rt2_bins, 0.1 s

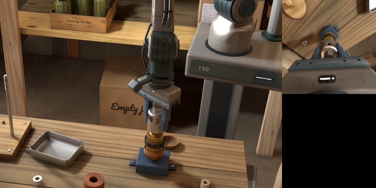R 556 -145 154, 0 0 -100, -46 -89 0, 46. Base. Camera 1580 42 879, -83 -19 -52, -25 97 5

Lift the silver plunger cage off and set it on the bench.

0 128 128 140 128 128 128 170 128 128 128
